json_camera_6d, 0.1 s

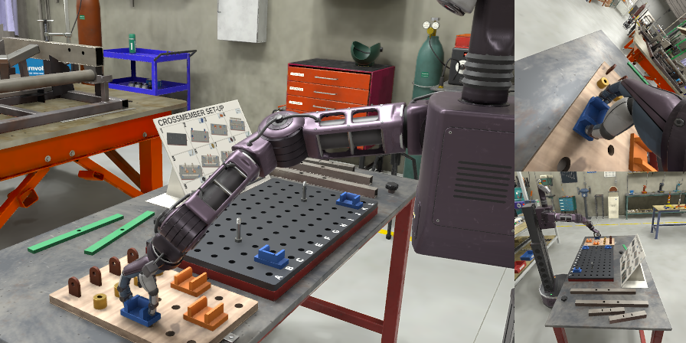R -218 249 1022, -3 95 31, -84 -19 51, 42, tips 13 12 104, 20 67 105, 5 67 105, -8 33 52, -18 33 47. Base. Camera 588, 3 -95 -31
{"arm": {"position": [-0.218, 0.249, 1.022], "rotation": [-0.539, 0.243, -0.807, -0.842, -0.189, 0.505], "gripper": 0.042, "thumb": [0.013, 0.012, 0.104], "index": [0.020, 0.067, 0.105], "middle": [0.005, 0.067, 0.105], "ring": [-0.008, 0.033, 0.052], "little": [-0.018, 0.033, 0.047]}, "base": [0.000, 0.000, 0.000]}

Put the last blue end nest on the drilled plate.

{"arm": {"position": [-0.218, 0.229, 1.015], "rotation": [-0.539, 0.243, -0.807, -0.842, -0.189, 0.505], "gripper": 0.028, "thumb": [0.014, 0.035, 0.100], "index": [0.019, 0.054, 0.103], "middle": [0.005, 0.054, 0.102], "ring": [-0.008, 0.033, 0.051], "little": [-0.017, 0.033, 0.046]}, "base": [0.000, 0.000, 0.000]}
